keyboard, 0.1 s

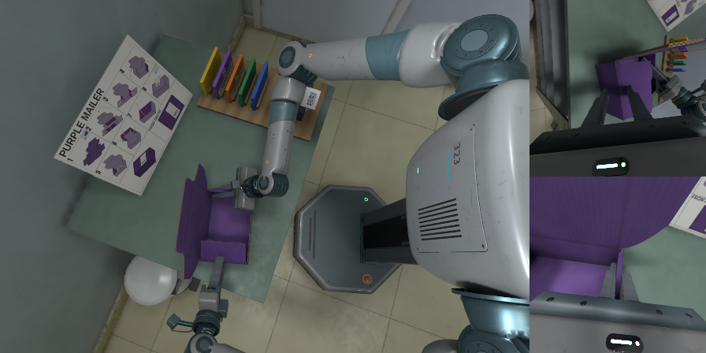R -167 1024 201, -72 69 4, 7 2 100, 9. L -142 970 -34, 5 68 73, 4 -73 68, 43. Base. Camera 1055, -1 97 25, 100 1 0

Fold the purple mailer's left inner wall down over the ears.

R> w1 x9 L> f2 w2 k5
